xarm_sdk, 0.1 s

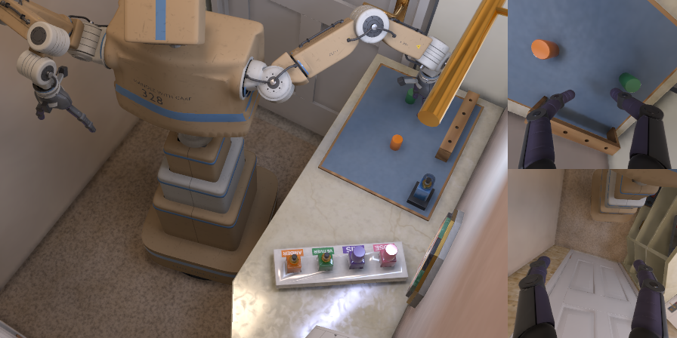R 281 -226 1210, 0 0 -100, 0 100 0, 126, tips 0 -74 146, 0 74 147. L -215 686 948, 1 0 -100, -95 -32 -1, 54, tips 0 36 146, 0 -35 146. Base. Camera 976 529 2571, -45 -15 -88, -28 96 -2
right.set_servo_cartesian([281.0, -225.6, 1210.0, -179.9, -0.1, -180.0])
right.set_gripper_position(850)
right.move_thumb(0.0, -74.4, 146.1)
right.move_index(0.0, 73.7, 146.7)
left.set_servo_cartesian([-215.4, 686.3, 948.5, -179.7, 0.0, -71.1])
left.set_gripper_position(366)
left.move_thumb(0.0, 35.9, 145.8)
left.move_index(0.0, -35.0, 146.4)
base.move(0.0, 0.0, 0.0)

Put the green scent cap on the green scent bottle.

right.set_servo_cartesian([280.8, -225.5, 1210.0, -179.9, 0.0, -180.0])
right.move_index(0.0, 73.6, 146.8)
left.set_servo_cartesian([-274.6, 674.5, 938.3, -179.7, -0.1, -64.4])
left.set_gripper_position(367)
left.move_thumb(0.0, 36.1, 145.9)
left.move_index(0.0, -35.1, 146.5)
base.move(0.2, 0.0, 0.0)
